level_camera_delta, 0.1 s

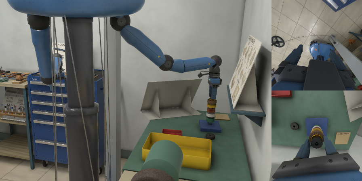R 497 527 1733, 0 100 0, -1 0 100, 47. L -554 569 1998, 0 100 0, 99 0 13, 94. Base. Camera 1568, 0 28 96, 100 -2 0

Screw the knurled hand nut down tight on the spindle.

R500500500499442500500 B500500500
